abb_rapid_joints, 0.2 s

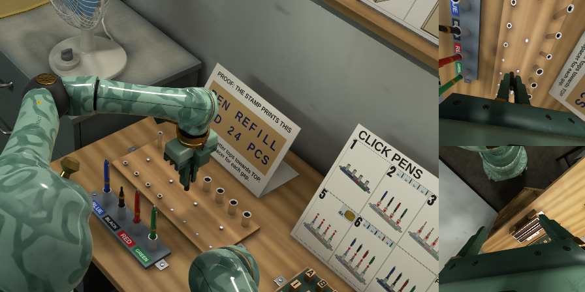R joints 127 12 -97 113 144 -95 125, 349 7 243, 0 0 -100, 0 100 0, 110. L joints 51 84 -44 100 119 -108 -12, 414 513 108, 0 1 -100, 87 50 0, 11. Torso joints 292. Base. Camera 166 -478 1159, 22 70 -68, 97 -21 10
T_ROB_R: MoveAbsJ [127.3,12.3,-97.3,112.8,143.8,-94.7,124.7], vmax, fine, tool0;
T_ROB_R: g_MoveTo 110.0;
T_ROB_L: MoveAbsJ [50.6,84.1,-43.6,99.6,119.2,-108.0,-11.9], vmax, fine, tool0;
T_ROB_L: g_MoveTo 10.8;
Set_torso [292.0];
Set_base [0.0,0.0,0.0];

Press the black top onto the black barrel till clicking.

T_ROB_R: MoveAbsJ [127.3,12.4,-97.3,112.9,143.7,-94.6,124.8], vmax, fine, tool0;
T_ROB_L: MoveAbsJ [48.8,96.5,-44.4,109.5,124.6,-102.0,-13.3], vmax, fine, tool0;
T_ROB_L: g_MoveTo 0.0;
